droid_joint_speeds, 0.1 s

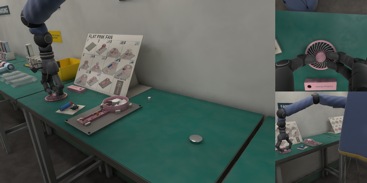R joints 104 -5 -112 85 -68 16 101, 721 238 21, -1 0 -100, 19 98 0, 29, tips 0 -26 158, 15 26 159, -15 26 159. Torso joints 595. Base. Camera 148 -634 376, 77 52 -36, 54 -84 -7

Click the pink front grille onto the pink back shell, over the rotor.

[0.00, 0.00, 0.00, 0.00, 0.00, 0.00, 0.00, 0.85, 0.000, 0.000, 0.000, 0.000, 0.000, 0.000, 0.000, 0.000, 0.000, 0.000, 0.000, 0.000, 0.00]
